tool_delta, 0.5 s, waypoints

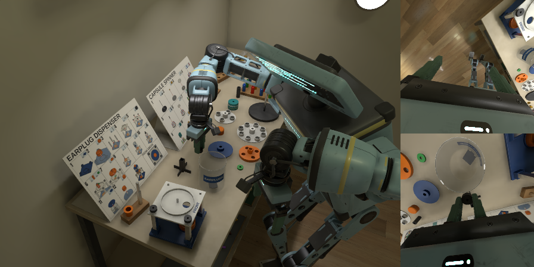R 3 877 988, 1 100 1, -53 1 -85, 24. L 174 692 543, 0 100 1, -25 -1 97, 110. Base. Camera 1048, 0 63 78, 100 -1 0

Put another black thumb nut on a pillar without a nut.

R574617488500500456491 L500500500
